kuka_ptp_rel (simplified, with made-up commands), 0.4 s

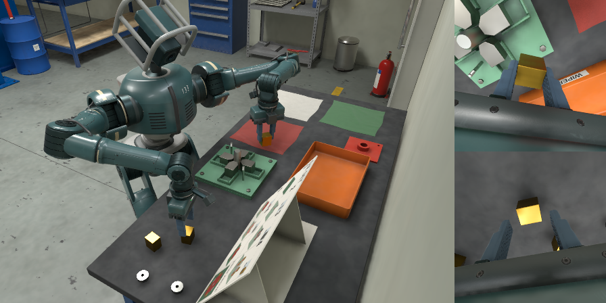R joints 115 34 -119 93 -70 76 12, 495 -174 70, 0 -1 -100, 63 -78 1, 56. L joints 112 61 -93 121 -72 99 43, 365 239 143, 0 0 -100, 31 95 0, 36. Torso joints 313. Base. Camera 1116 -477 819, -66 48 -58, 59 81 -1

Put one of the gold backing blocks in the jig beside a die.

L: PTP_REL {A1 -0.27, A2 -7.55, A3 0.91, A4 0.51, A5 1.32, A6 -1.91, A7 -4.86}
L: GRIP(0.0)
